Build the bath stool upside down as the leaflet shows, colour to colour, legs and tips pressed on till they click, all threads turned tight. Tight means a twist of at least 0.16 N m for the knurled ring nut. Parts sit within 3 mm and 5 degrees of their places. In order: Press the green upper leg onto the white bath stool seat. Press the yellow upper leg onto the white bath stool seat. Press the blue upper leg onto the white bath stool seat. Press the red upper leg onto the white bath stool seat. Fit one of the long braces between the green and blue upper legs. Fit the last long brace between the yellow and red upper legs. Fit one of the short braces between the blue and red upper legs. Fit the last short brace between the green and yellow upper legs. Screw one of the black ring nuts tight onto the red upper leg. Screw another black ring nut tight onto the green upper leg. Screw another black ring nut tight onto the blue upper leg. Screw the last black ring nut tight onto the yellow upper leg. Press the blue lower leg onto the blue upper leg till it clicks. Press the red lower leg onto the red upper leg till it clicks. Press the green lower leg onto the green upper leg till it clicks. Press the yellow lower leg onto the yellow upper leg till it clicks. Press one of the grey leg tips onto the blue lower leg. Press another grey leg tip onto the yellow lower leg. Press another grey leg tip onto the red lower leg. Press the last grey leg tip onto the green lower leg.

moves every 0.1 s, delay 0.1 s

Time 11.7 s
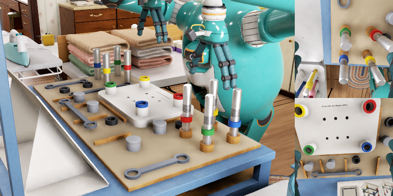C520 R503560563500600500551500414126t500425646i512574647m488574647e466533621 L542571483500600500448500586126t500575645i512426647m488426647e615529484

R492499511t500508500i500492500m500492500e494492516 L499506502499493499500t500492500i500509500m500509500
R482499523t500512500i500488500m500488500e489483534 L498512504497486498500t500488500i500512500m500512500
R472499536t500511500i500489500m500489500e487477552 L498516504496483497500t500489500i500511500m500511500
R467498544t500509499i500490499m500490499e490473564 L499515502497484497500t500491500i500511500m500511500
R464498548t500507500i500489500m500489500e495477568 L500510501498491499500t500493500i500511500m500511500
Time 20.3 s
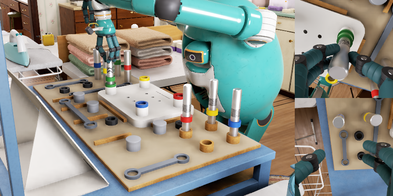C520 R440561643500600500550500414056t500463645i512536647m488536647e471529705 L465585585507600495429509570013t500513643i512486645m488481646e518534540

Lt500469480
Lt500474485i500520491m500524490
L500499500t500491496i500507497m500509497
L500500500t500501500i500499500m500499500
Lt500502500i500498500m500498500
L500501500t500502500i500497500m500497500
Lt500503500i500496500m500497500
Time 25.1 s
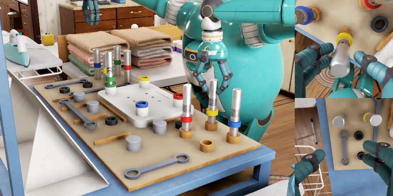C520 R440560643500600500550500414056t500463645i512536647m488536647e472529705 L551592519505600497413506549027t500522646i512479647m488477646e613531483

L500497500t500495500i500505500m500504500
L500486500t500499500i500501500m500499500
L500473500t500486494i500509496m500508496
L498459502t500475487i500518492m500518492e498489503
L496451505t500470483i500523489m500524489
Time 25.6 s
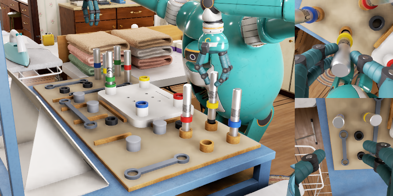C520 R440560643500600500550500414056t500463645i512536647m488536647e471529705 L551581519505600497413506549015t500516645i512485646m488482646e613529484

L489453517t500468480i500526487m500527487
L482463530t500465477i500528485m500530485
L474479541t500466478
L469492550e433486506
L467500553501500500500i500528486e432486514
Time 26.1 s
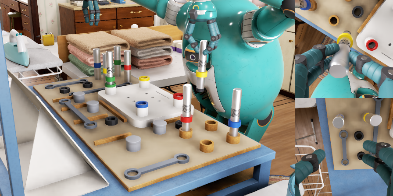C520 R440560643500600500550500414056t500463645i512536647m488536647e471529705 L540565536505600497413506549013t500514644i512486645m488482646e587522485

L467502554e433486522
L467502554e436488528
L467502554e440490533
L468502553e447491537
L468501553
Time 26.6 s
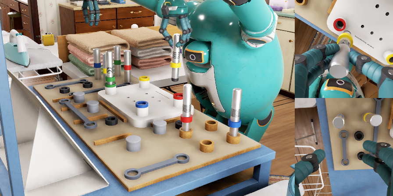C520 R440560643500600500550500414056t500463645i512536647m488536647e471529705 L524565562506600497413507549013t500514644i512486645m488482646e558516496

L468502552
L467502553
L467502553
L469502552
L473502545
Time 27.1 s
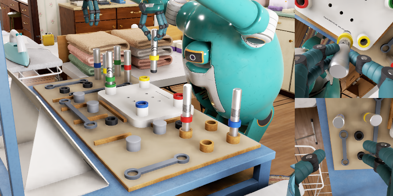C520 R440560643500600500550500414056t500463645i512536647m488536647e471529705 L506566591506600497413507549013t500514644i512486645m488482646e534514521

L477504536
L486512522e490504522
L494517509e495504509
L499512501e498503501
Le499503498
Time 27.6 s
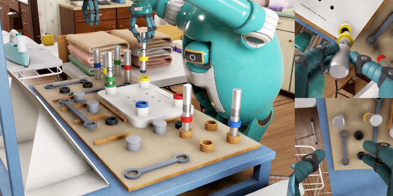C520 R440561643500600500550500414056t500463645i512536647m488536647e471530705 L497572605505600497413506549013t500514644i512486645m488482646e525515538

L500499500t500471483i500524488m500527487
Lt500476488i500520492m500523490
L500501500t500477488i500519492
L500506498499500498500
L500512497498500497500
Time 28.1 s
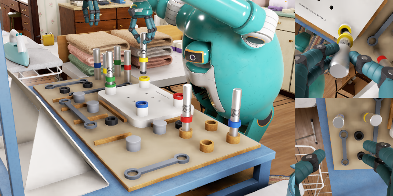C520 R440560643500600500550500414056t500463645i512536647m488536647e471530705 L497573604506600497413507549014t500515644i512485646m488482646e525517538

L500514498499500497500
L500515499
L501520500
L501524501
L501521501
